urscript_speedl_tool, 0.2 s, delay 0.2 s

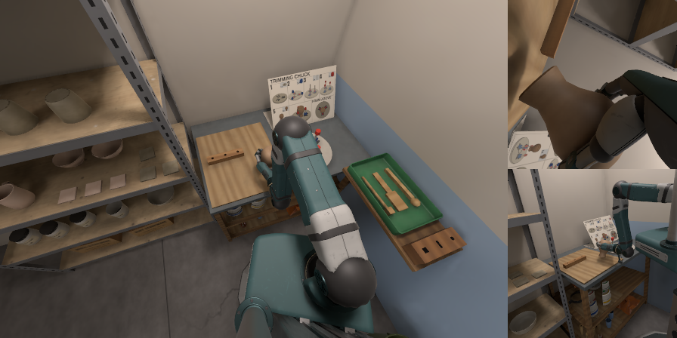R 73 749 531, 31 20 93, -87 -34 37, 92, tips 16 -12 123, 22 97 127, 5 95 125. Camera 869, 0 85 53, 100 0 0

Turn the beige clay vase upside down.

speedl(in_tool([0.018, -0.005, -0.009, -0.04, -0.44, -0.56]), a=5)
rq_move(50)
set_thumb([-0.005, -0.004, 0.000])
set_index([0.000, 0.000, 0.000])
set_middle([0.000, 0.000, 0.000])
